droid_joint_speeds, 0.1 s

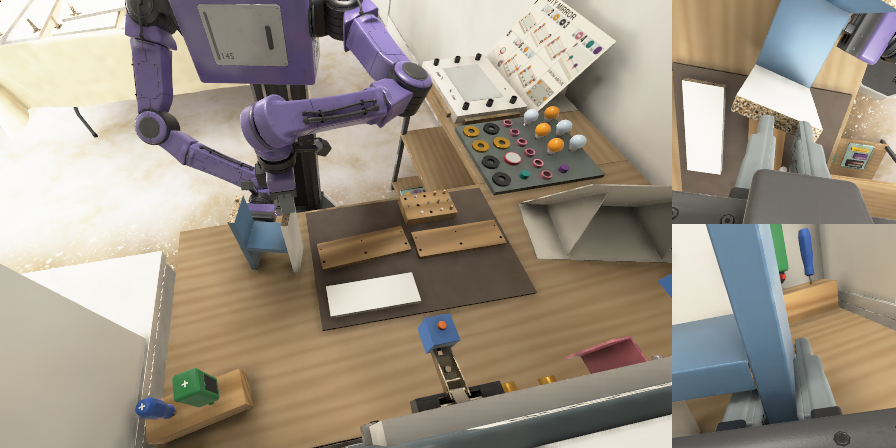R joints 41 10 87 78 -79 94 81, 552 26 85, 100 -2 0, -2 -100 0, 20. L joints 77 35 111 92 32 130 109, 535 147 251, 0 0 -100, -97 -23 0, 18. Torso joints 836. Base. Camera 953 288 799, -56 -5 -83, -6 100 -2

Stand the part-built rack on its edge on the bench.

[-0.01, 0.02, 0.00, 0.04, -0.03, 0.03, -0.03, 1.00, 0.20, 0.06, -0.01, 0.08, 0.06, 0.19, -0.06, 0.81, 0.000, 0.000, 0.000, 0.00]
